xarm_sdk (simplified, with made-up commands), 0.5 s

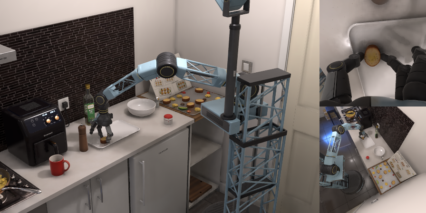R 481 746 36, 1 1 -100, 98 21 1, 44, tips 0 -36 175, 30 110 168, 0 31 178, -30 110 168. Camera -1778 1578 1354, 80 -43 -42, -48 -88 0
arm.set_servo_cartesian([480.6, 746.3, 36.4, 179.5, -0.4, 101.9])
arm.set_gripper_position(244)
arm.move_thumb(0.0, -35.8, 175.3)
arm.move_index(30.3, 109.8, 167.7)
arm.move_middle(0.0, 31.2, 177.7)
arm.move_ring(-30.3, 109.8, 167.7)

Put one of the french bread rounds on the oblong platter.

arm.set_servo_cartesian([480.2, 746.4, 36.6, 179.6, -0.4, 101.9])
arm.set_gripper_position(276)
arm.move_thumb(0.0, -39.9, 175.5)
arm.move_middle(0.0, 34.4, 177.8)
arm.move_ring(-30.3, 109.9, 167.6)
